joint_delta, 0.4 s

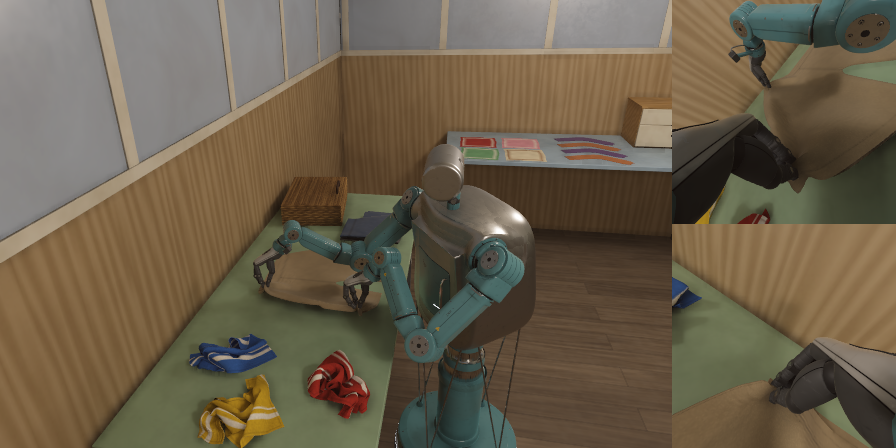R joints 43 16 8 88 13 -84 21, 630 -365 72, 11 24 -96, 90 -44 0, 0, tips 15 36 125, 22 49 125, 5 49 124. L joints 49 0 -61 121 19 -105 33, 376 -81 102, 2 3 -100, -74 67 0, 0, tips 14 -36 125, 21 -49 125, 4 -51 126. Torso joints 254. Base. Camera 847 1196 1040, -28 -86 -43, -95 32 -3

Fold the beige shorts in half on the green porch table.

R495509567521581489489500t505540479i495474485m500490494 L600478477501577466543500t506459479i497525486m501514492
